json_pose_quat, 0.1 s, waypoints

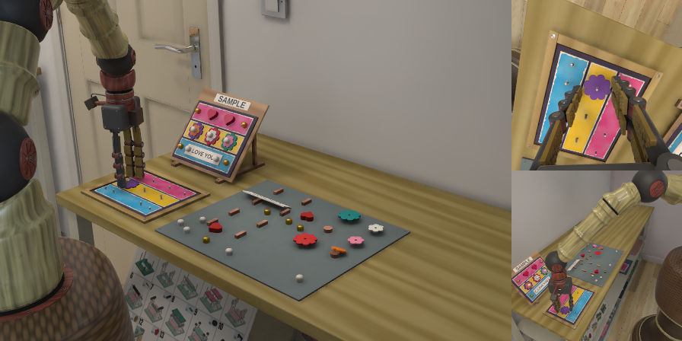R 308 666 32, 0 0 -100, 65 76 0, 48. Base. Camera 83 -966 716, 29 87 -39, 95 -32 -3
{"arm": {"position": [0.308, 0.666, 0.032], "rotation": [0.000, -0.349, -0.937, -0.002], "gripper": 0.048}, "base": [0.000, 0.000, 0.000]}

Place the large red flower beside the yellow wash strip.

{"arm": {"position": [0.336, 0.625, 0.072], "rotation": [0.000, -0.349, -0.937, -0.005], "gripper": 0.052}}
